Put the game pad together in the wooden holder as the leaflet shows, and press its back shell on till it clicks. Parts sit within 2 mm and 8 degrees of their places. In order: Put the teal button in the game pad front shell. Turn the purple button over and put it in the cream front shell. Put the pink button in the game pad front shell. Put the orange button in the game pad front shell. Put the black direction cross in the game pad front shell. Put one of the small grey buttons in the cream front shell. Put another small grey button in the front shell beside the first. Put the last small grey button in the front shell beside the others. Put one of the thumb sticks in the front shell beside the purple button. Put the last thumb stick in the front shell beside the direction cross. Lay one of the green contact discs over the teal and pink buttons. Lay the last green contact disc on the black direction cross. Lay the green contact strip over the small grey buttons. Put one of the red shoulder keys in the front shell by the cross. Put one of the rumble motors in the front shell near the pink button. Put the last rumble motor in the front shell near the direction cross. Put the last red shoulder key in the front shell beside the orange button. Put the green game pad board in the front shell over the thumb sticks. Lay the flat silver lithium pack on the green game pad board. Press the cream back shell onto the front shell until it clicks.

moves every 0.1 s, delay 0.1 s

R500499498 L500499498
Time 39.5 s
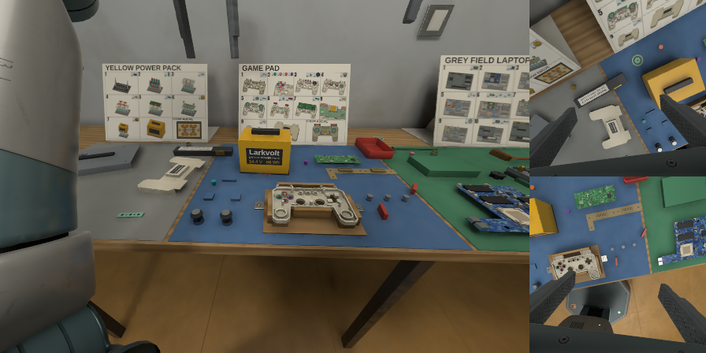C534 R565491322500600500593500463128e576461246 L463502389500600500593500463128e436476319

hold
R501500499
Re502497501 Le498497501
R501500499 L501500499
Re504490498 Le493491500
R500500498e505489497 Le492490500
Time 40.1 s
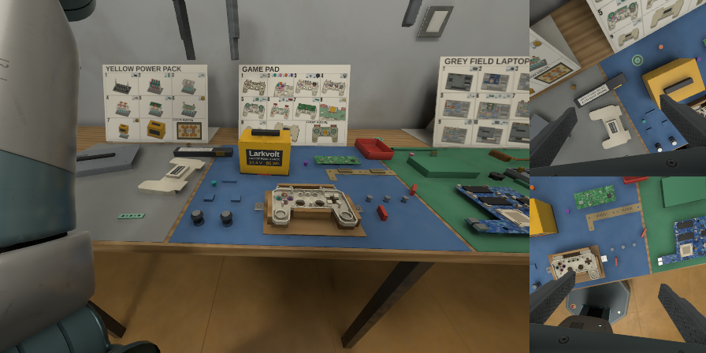C534 R565493322500600500593500463128e577460245 L463504389500600500593500463128e435476319

Re506486496 Le489487499
Re507485496 Le489486499
Re507483496 Le488485499
Re507482496 Le487483500
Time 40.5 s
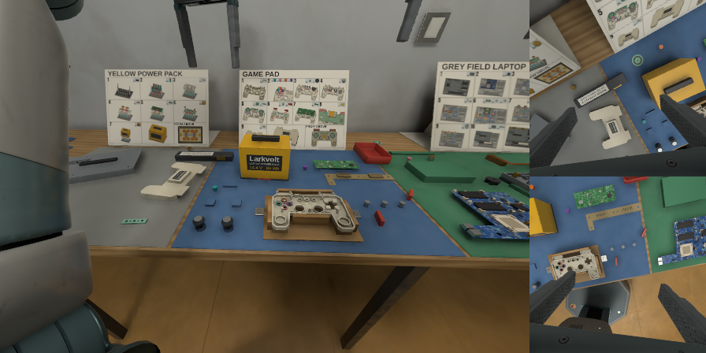C534 R565498322500600500593500463128e579460243 L463509389500600500593500463128e430476318

Re507480496 Le487482500
Re507479496 Le487482501
Re508477497 Le486481501
Re508476497 Le486480502
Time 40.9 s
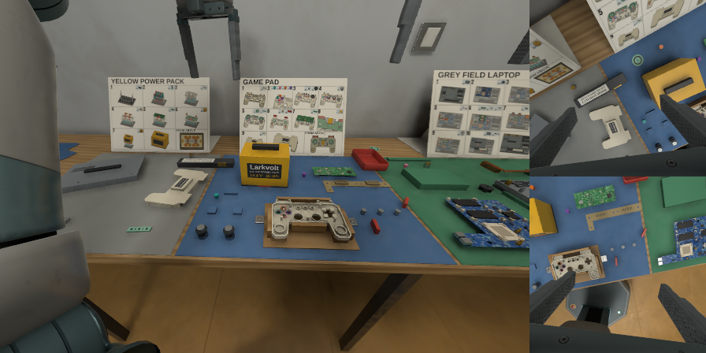C534 R565505322500600500593500463128e581460241 L463516389500600500593500463128e425476318

Re508475498 Le486479502
Re508475498 Le487479503
Re508475499 Le488479503
Re508475500 Le488480504
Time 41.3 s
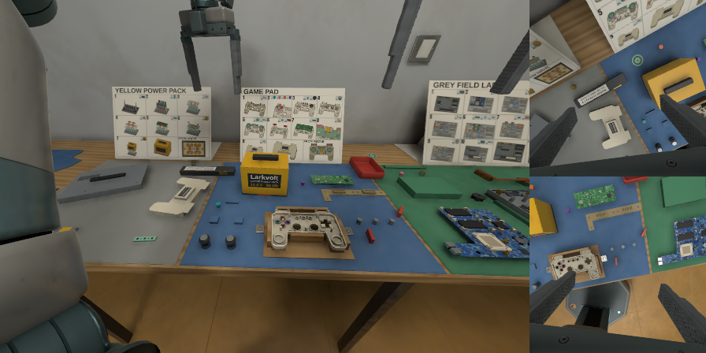C534 R565514322500600500593500463128e584460240 L463525389500600500593500463128e421478318

Re508475500 Le489480504
Re507475501 Le489481505
Re507476502 Le490481505
Re506476503 Le491482506
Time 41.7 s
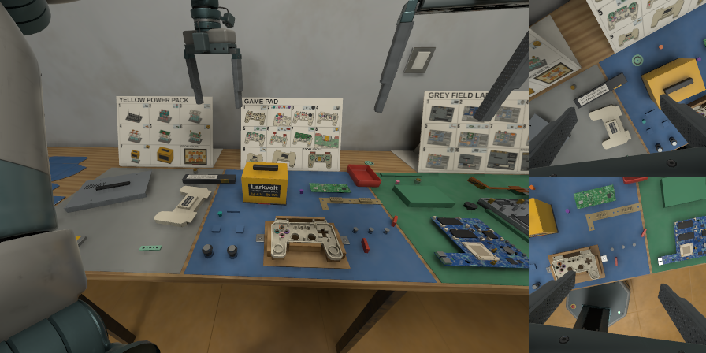C534 R565523322500600500593500463128e586461239 L463534389500600500593500463128e416480319

Re506476503 Le491482506
Re506476504 Le491482506
Re506476504 Le492482506
Re505476505 Le493482507
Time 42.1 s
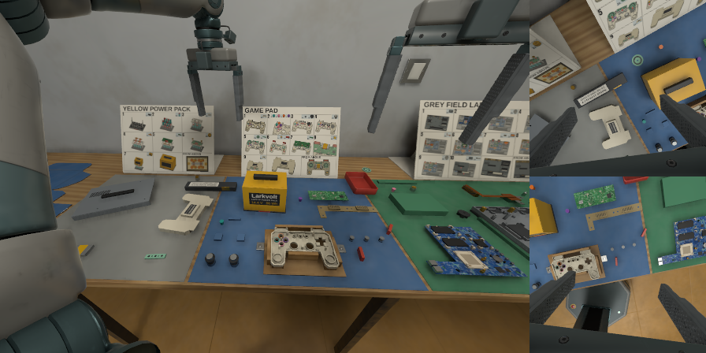C534 R565533322500600500593500462128e588461240 L464543389500600500593500463128e413483320

Re505476505 Le493482507
Re504476506 Le494482507
Re504477507 Le494482507
Re504477507 Le495483507
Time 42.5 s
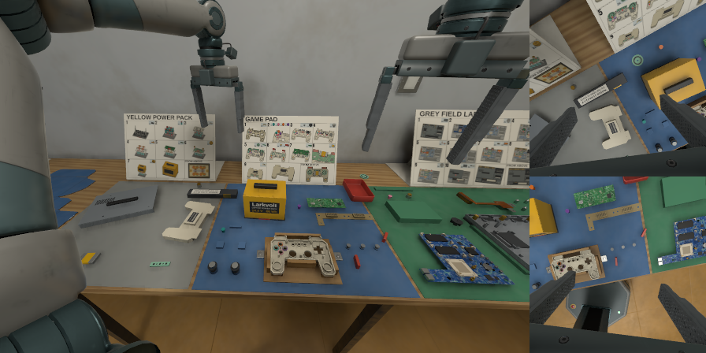C534 R565542322500600500593500463128e589462241 L463553389500600500593500463128e410485322

Re504477508 Le495483507
Re503479507 Le496484507
Re502482507 Le497487506
Re502486506 L500498498e498490506
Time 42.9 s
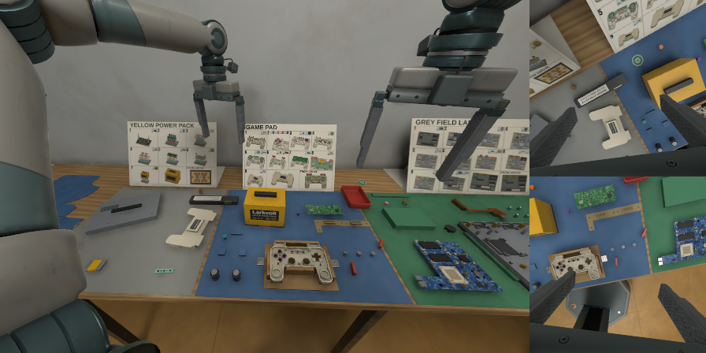C534 R565550322500600500593500463128e590463243 L463561389500600500593500463128e408488324

Re502488506 Le499491505
R500498498e502490506 Le500493505
Re502492505
L501498499
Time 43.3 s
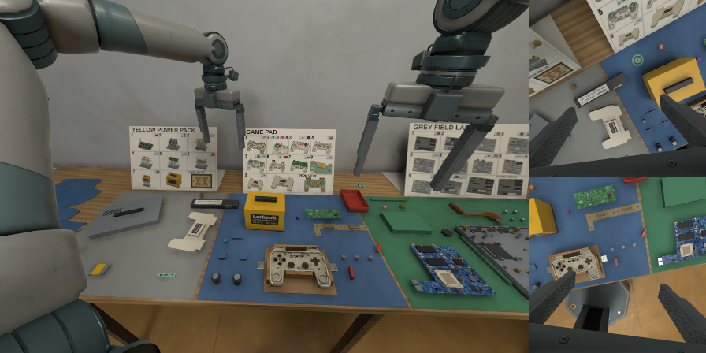C534 R565555322500600500593500463128e590464244 L463566389500600500593500463128e407490325

Re501496504 Le501497503
hold
hold
hold
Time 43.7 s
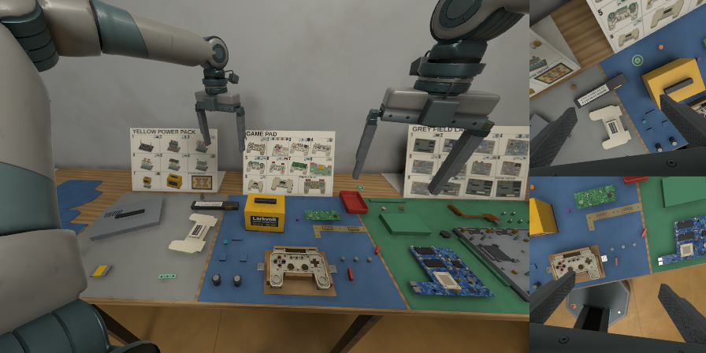C534 R565556322500600500593500463128e591464244 L463567389500600500593500463128e407490325

hold
B500498503
B502493512
L501498498 B504485527
R502499499 B506477542
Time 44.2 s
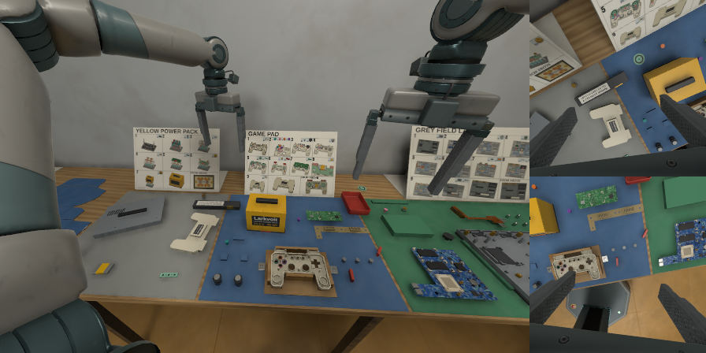C534 R565556322500600500593500463128e591464242 L464567389500600500593500463128e408490326

B508470554
B510465564
B512461571
B513459575
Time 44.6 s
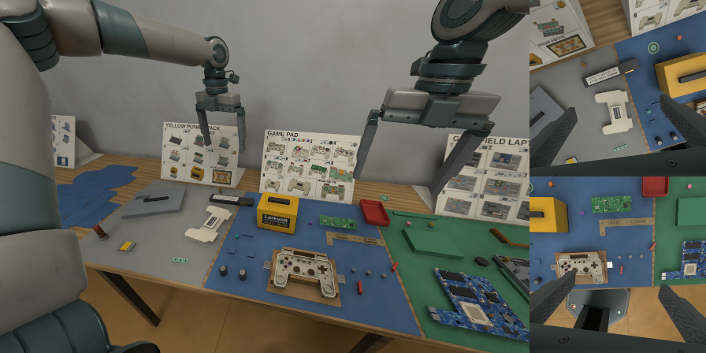C534 R565556322500600500593500463128e591464244 L464567389500600500593500463128e407490325

B513459576
B512461572
B510465565
B508470555
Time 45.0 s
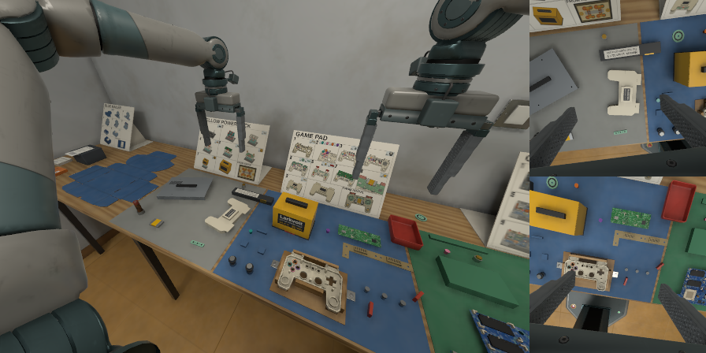C534 R565556322500600500593500463128e590464244 L463567389500600500593500463128e406490325

B506477543
B504485528
B502493513
hold
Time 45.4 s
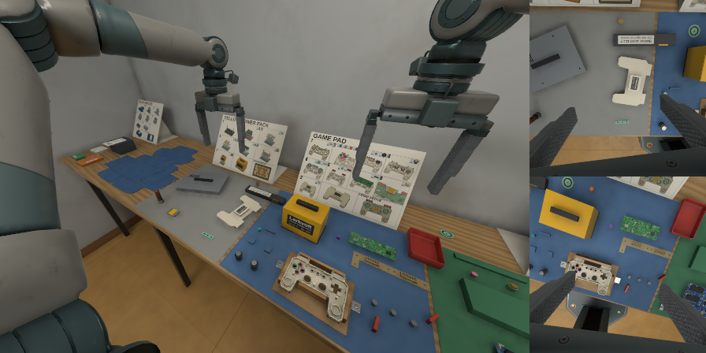C534 R565556322500600500593500463128e590464244 L463567389500600500593500463128e406490325

hold
hold
hold
hold
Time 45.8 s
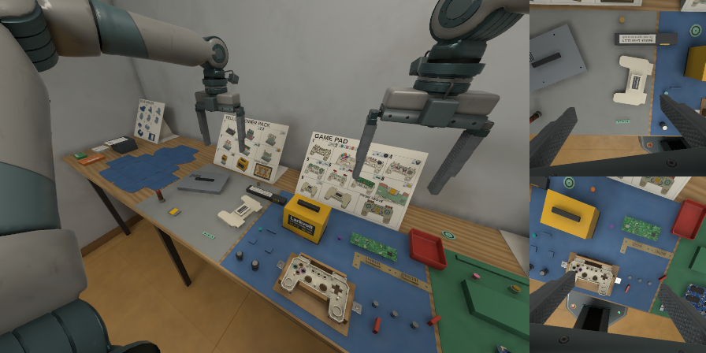C534 R565556322500600500593500463128e591464244 L463567389500600500593500463128e407490325

R501504501500501500500 L503502496
R500511503500502500485e508508512 L505507493e497508505
R500525508500505500500e518517523 L509517487e492516510
R500539514500507500469e528528533 L514528482e488525515
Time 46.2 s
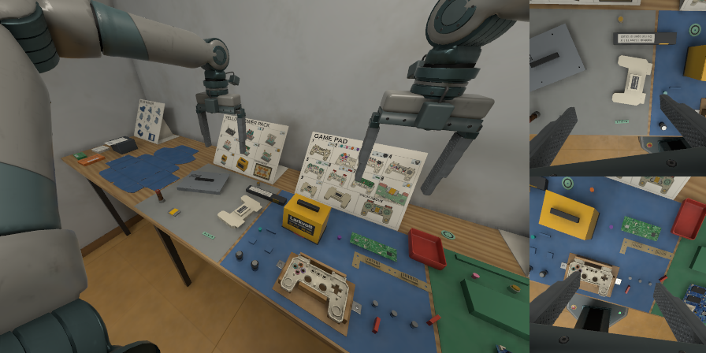C534 R565561324500600500591499459098e593466247 L465571387500600500593500463128e406492326

R500553519500510500500e532537543 L519539477e486533520
R499560522501511500466e533544547 L522546473e487540523
R499563522501511500500e531549548 L523550471e489545525
R498564522501511501478e529554547 L523550469e492549526
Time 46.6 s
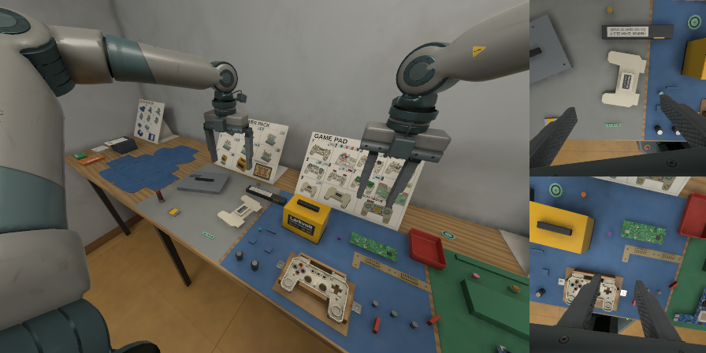C534 R564579330501600499586499450049e603479261 L471584379500600500593501463128e401504332

R499564522501511501500e528559546 L523550469e497549526
R499564523501512501500e524562545 L523550469e504540523
R499565523501512500500e515557542 L524551470e511528519
R499564522501512500500e510557538 L524550470
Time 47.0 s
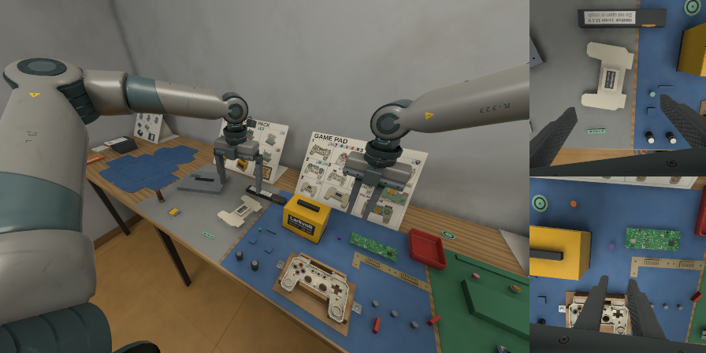C534 R564601338500600499579500438030e611498276 L479602369499600500593501463128e401517340

R499560520501511500500e503550534 L522546472
R498555518501509500500e498543529 L519541474
R499543514501507500500 L514531480
R499530508501505500500e499526515 L510522486
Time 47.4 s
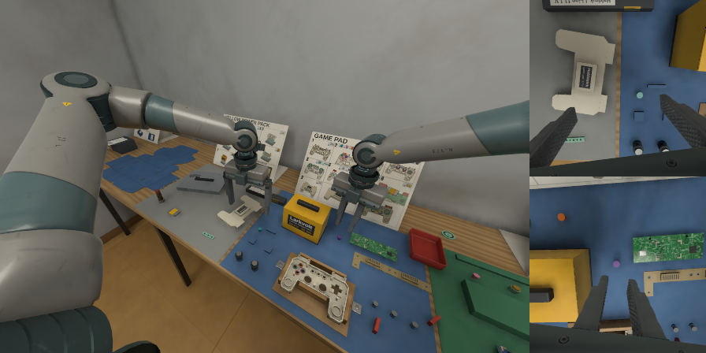C534 R563621345500600499571499429030e611513286 L486617360500600500593500463128e406522344

R500515504 L505511492
hold
hold
hold
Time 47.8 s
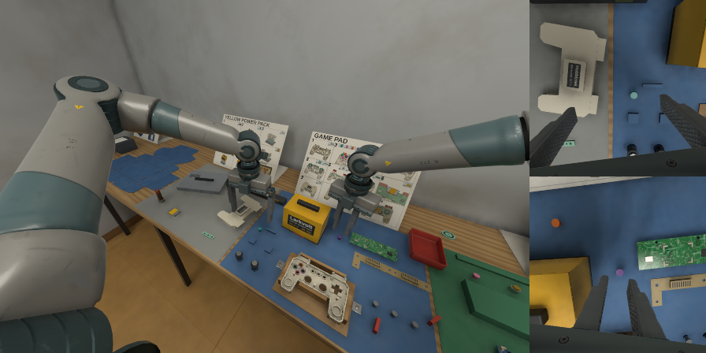C534 R563624346500600500569500428030e611516288 L487619359500600500593500463128e408523345

hold
hold
L501499499
hold
R500499498
L501498498
R501499498
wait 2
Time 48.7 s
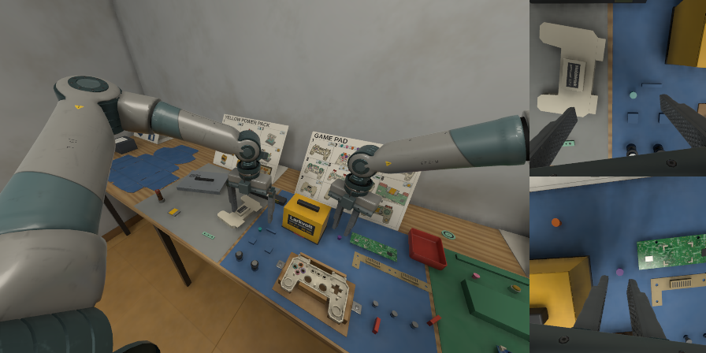C534 R563624346500600500570500428030e611516288 L487619359500600500593500463128e408523345

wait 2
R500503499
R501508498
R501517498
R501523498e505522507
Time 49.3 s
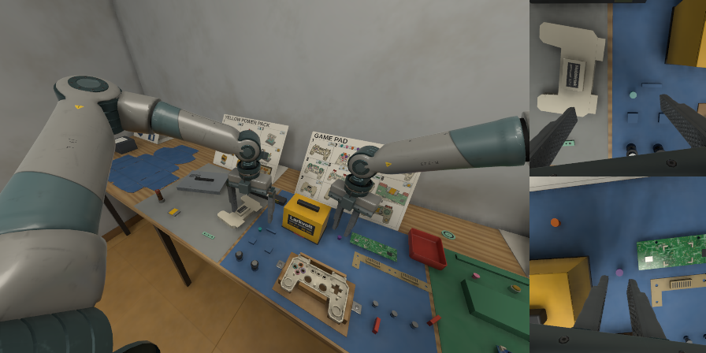C534 R563626346500600500569500428030e611518288 L487619359500600500593500463128e408523345

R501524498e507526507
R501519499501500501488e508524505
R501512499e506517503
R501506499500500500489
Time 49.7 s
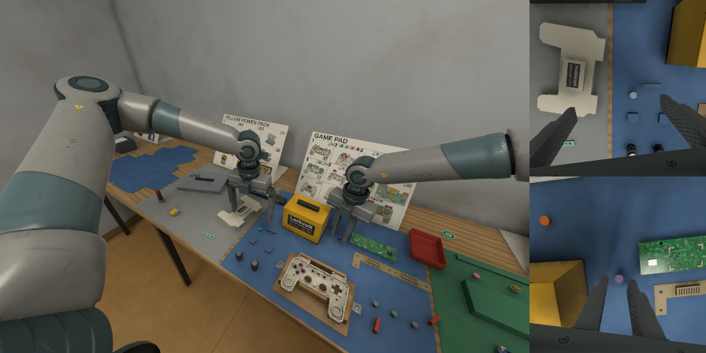C534 R564633346500600500570500428018e614524290 L487619359500600500593500463128e408523345

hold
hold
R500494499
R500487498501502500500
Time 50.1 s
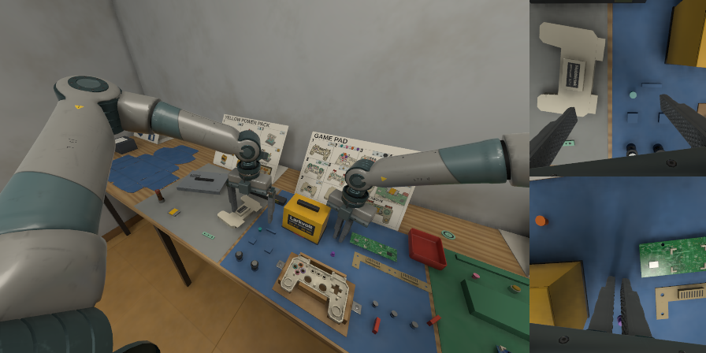C534 R564634346500600500570500428010e614525290 L487619359500600500593500463128e408523345

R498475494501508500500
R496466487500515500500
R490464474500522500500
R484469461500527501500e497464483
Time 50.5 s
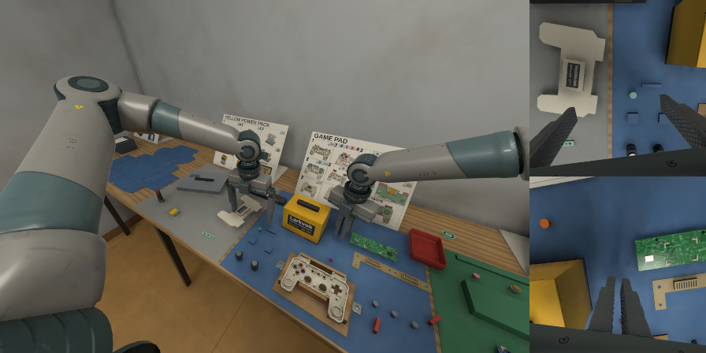C534 R563626344500600500562500421010e614518287 L487619359500600500593500463128e408523345

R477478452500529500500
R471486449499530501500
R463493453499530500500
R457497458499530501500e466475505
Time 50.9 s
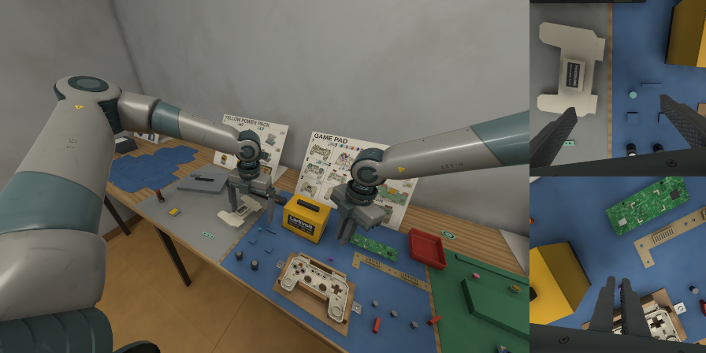C534 R555619329500600501532501405010e610506282 L487619359500600500593500463128e408523345

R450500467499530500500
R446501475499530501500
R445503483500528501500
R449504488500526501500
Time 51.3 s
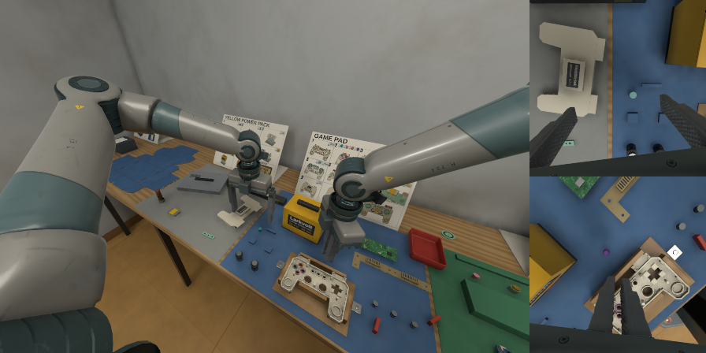C534 R536619318500600500493500400010e594498286 L487619359500600500593500463128e408523345

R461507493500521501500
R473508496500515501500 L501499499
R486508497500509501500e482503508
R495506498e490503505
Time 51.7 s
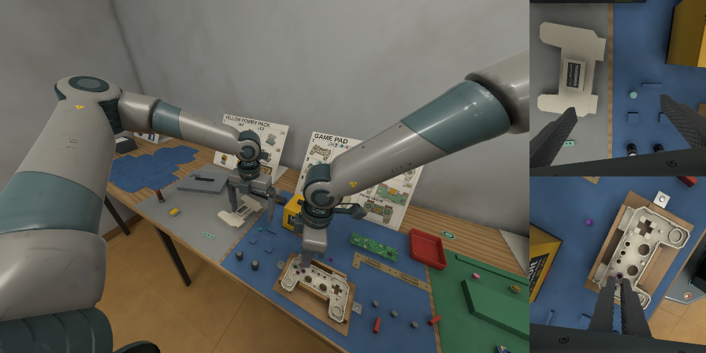C534 R526622316500600500474500403010e582496290 L487619359500600500593500463128e409523345

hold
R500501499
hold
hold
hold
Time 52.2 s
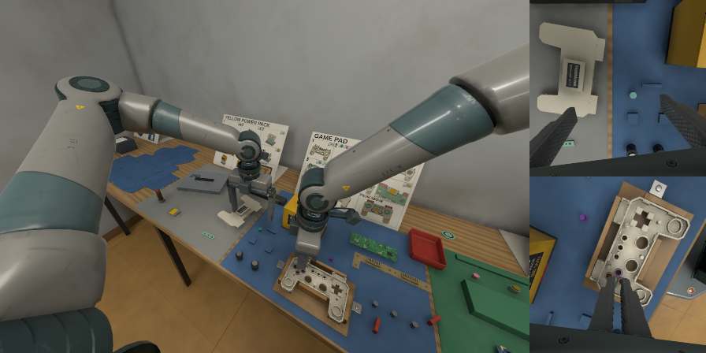C534 R525623316499600500472500404010e581496290 L487620359500600500593500463128e408523345

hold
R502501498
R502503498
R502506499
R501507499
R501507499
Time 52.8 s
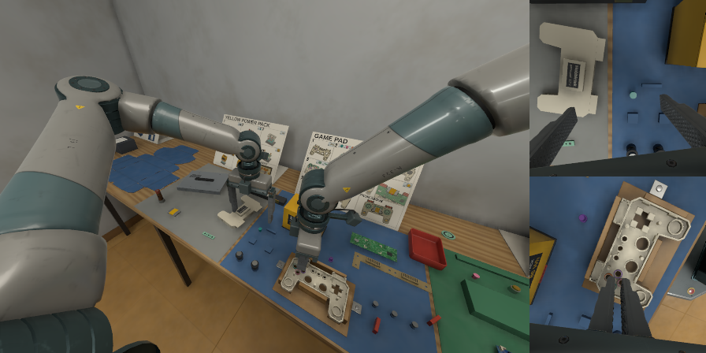C534 R525625316499600500472500404010e580497291 L487620359500600500593500463128e408523345

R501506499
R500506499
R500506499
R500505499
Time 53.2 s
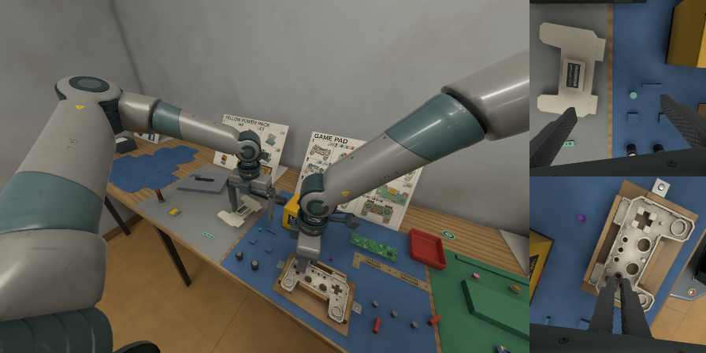C534 R525627316499600500472500404010e580499292 L487620359500600500593500463128e408523345

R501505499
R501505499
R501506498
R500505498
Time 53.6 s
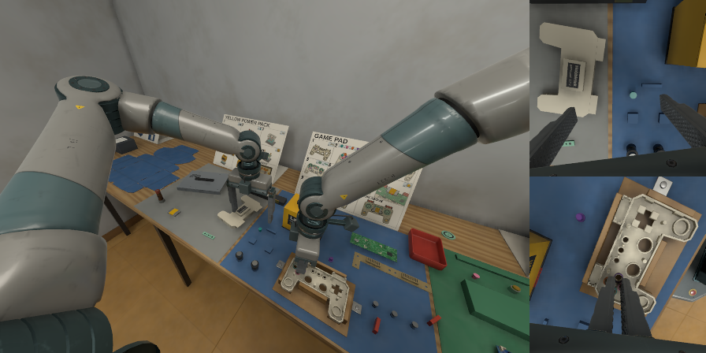C534 R525629316499600500472500404010e579500293 L487620359500600500593500463128e408523345

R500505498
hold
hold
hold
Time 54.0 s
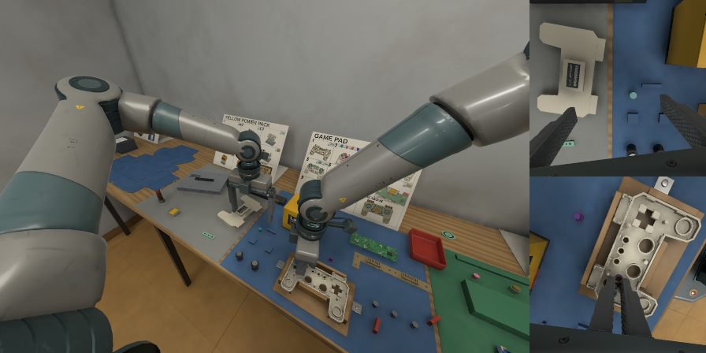C534 R525631316499600500472500404010e579500294 L487620359500600500593500463128e408523345

R501499499500500500506 L501498498500504500500
L503498498500509500468
L505500497500519501500
R500499499 L507502496500529501460
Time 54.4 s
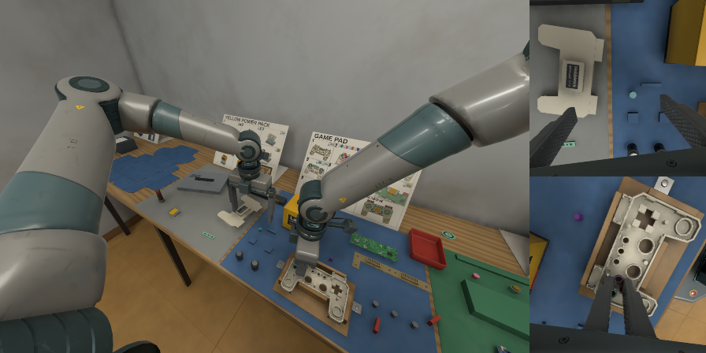C534 R525631316500600500472500404016e579500294 L488619359500600500590500457128e409523346

L509504495500537501460e510506506
R500498499 L511504495500542500460e510506506
R500493499 L512505495500544500500e511506506
R502485499500499500500 L511505495500545500460e510508506
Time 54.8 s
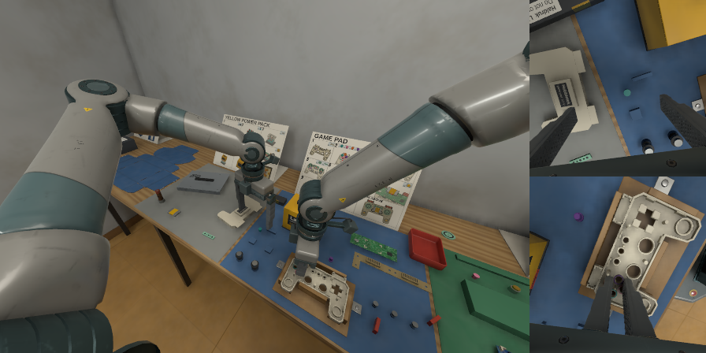C534 R525630316500600500472500404016e579500293 L491621358499600500559500419088e412525347

R510473499500496500500 L510505495500543500460e511509506
R520465498500492500500 L509505495500539500460e508507505
R537468498500488500500 L507505496501530500482
R553476498500485500504 L505505497501521500500
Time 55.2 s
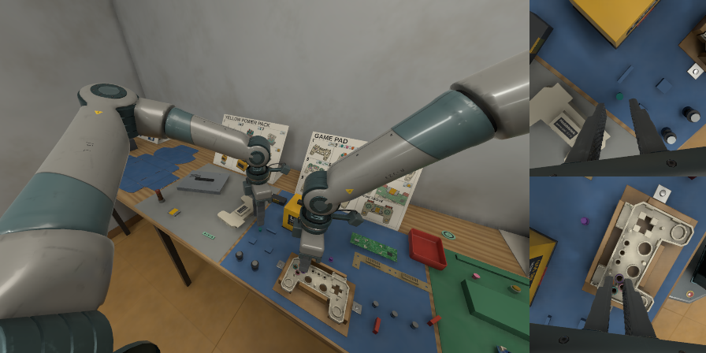C534 R529622316500600500478500403016e588496287 L494623356499600500520500402029e415527349

R564487498500484500500e562505473
R568494498500484500500e562512472 L501502499500505500500
R569498497500484499500e568524471
R569499497500484499504e573535469 L500499499
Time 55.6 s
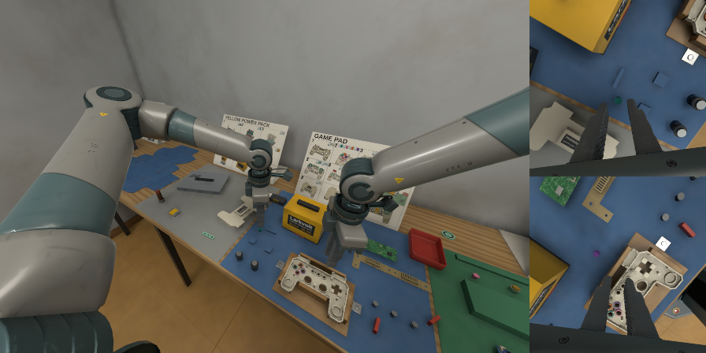C534 R549617316499600500496500400020e609499278 L494624356499600501506501400030e415528349

R569499498500484499500e569537466
R570500499500484499500e565540463
R570500499500484499500
R569500498500484499504
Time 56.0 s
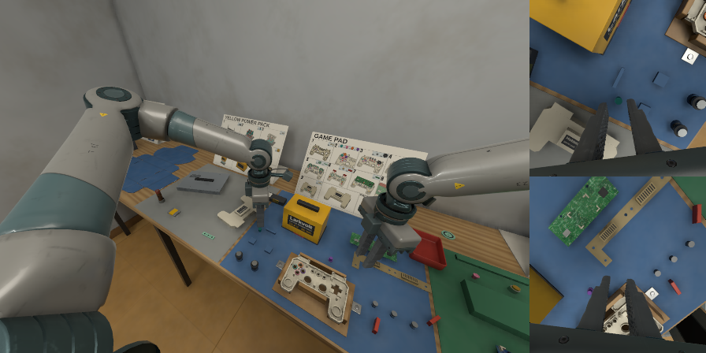C534 R575617316499600500517501402024e633512265 L494624356499600500506501400030e415528349

R569500498500484499500e542530459
R568499498500484499500e539534460
R568500498500484499500e533530462
R569500498500484499500e526522464
